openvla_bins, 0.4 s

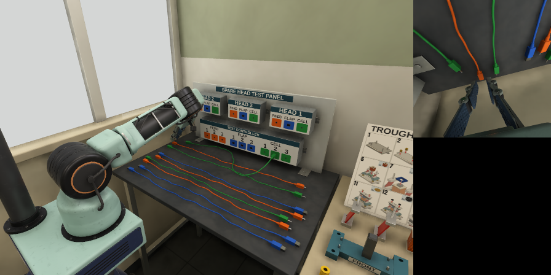R -175 -4 1278, -43 61 67, -62 34 -71, 25. Base. Camera 570, -3 -91 -41

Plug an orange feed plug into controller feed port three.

130 145 135 128 129 128 46 128 128 128
